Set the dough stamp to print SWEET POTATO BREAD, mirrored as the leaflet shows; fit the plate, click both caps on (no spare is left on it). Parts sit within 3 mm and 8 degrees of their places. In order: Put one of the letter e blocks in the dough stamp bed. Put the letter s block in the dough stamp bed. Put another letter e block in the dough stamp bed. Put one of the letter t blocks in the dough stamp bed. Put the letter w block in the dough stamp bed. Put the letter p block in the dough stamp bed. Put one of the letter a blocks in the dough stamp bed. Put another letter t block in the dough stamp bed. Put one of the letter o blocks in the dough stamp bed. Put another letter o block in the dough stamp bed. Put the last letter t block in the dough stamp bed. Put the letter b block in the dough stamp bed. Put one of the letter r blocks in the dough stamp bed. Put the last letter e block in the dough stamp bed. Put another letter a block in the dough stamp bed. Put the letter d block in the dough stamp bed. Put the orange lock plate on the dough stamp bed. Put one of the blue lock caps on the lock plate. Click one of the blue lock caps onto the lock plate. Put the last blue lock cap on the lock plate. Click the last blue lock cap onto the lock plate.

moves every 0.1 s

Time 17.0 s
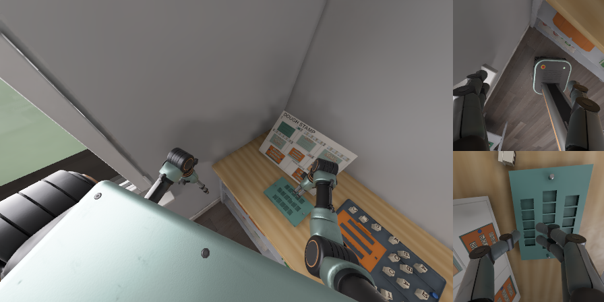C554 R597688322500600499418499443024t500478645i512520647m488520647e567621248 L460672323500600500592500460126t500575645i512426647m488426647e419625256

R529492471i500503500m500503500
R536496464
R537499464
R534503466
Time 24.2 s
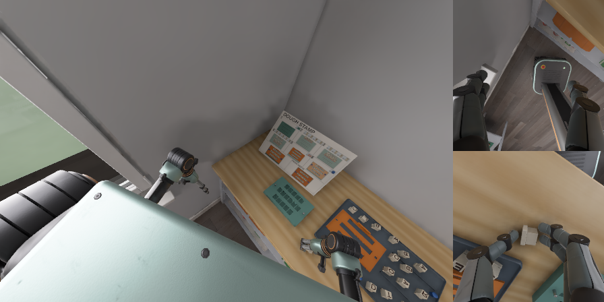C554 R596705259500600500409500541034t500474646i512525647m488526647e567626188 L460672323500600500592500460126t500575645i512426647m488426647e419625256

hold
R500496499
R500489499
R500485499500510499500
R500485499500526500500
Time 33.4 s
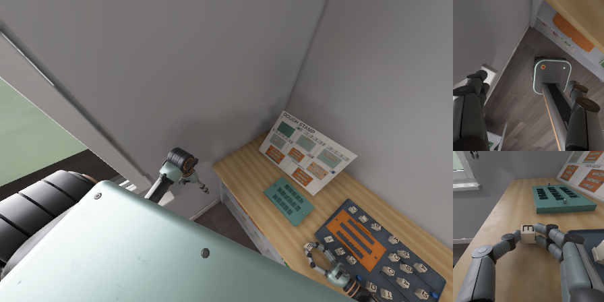C554 R596704259444531577581500559019t500482645i512517646m488518647e587621193 L460672323500600500592500460126t500575645i512426647m488426647e419625256

Rt500505498i500498499m500494498
Rt500499500i500499500m500499500
Rt500498500i500502500m500501500
Rt500498500i500503500m500503500
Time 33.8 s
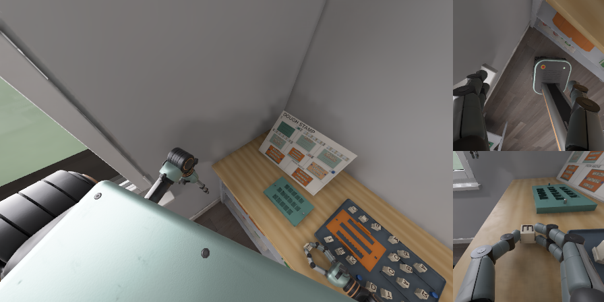C554 R596704259444531577581500559021t500480645i512517646m488519647e587621193 L460672323500600500592500460126t500575645i512426647m488426647e419625256

Rt500497500i500505500m500504500
Rt500492500i500508500m500508500
Ri500508501
hold
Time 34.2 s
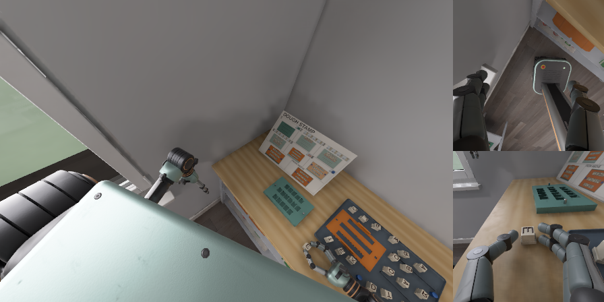C554 R596704259444531577581500559032t500475646i512523646m488524647e587621193 L460672323500600500592500460126t500575645i512426647m488426647e419625257

hold
hold
R501498498
R502494496
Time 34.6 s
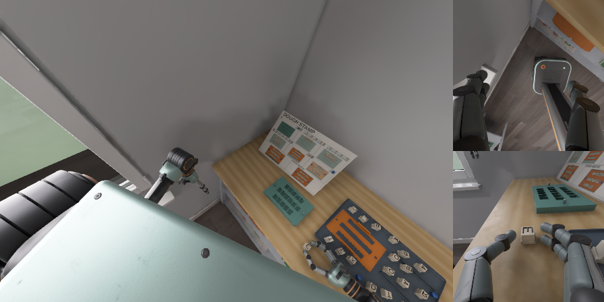C554 R596704259444531577581500559039t500471646i512527647m488528647e587621193 L460672323500600500592500460126t500575645i512426647m488426647e419625256

R504489493
R507483490
R507482489
R506484490501501500500
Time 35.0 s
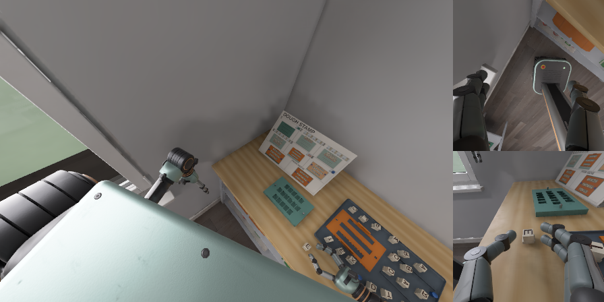C554 R599698255444531577581500559039t500471646i512527647m488528647e589618185 L460672323500600500592500460126t500575645i512426647m488426647e419625257

R504487493
R502491495
R501495497
hold
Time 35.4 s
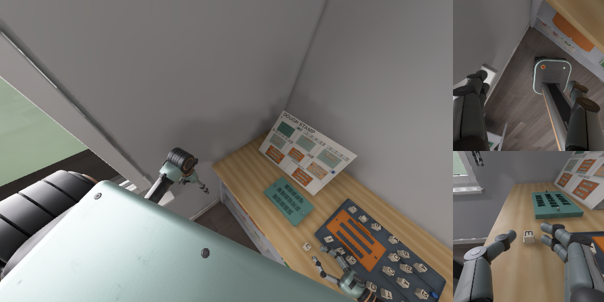C554 R600695254445531578582500558039t500471646i512527647m488528647e590615181 L460672323500600500592500460126t500575645i512426647m488426647e419625257

hold
hold
hold
R498499501495500496500t500504500i500495500m500495500
R497498503490500493500t500504499i500496499m500496499
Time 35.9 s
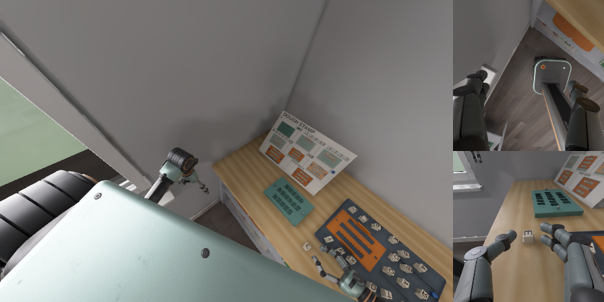C554 R600695254446536576581500558036t500473645i512525647m488526647e589615179 L460672323500600500592500460126t500575645i512426647m488426647e419625256

R497497503488500491500t500512496i500490497m500489497
R497497502487500491500t500503499i500497499m500497499
R497497502487500490500t500509498i500493498m500492498
R497497503487500490500t500496502i500503501m500502501
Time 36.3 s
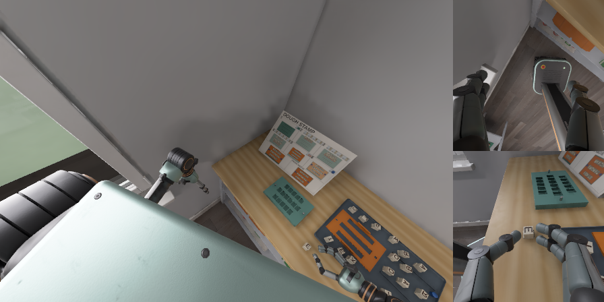C554 R599694255452557567581500558021t500481643i512519645m488519645e591608170 L460672323500600500592500460126t500575645i512426647m488426647e419625257

R497498503487500491500t500497502
R497498503487500491500
R497498503487500491500i500502501
R497498503488500491500
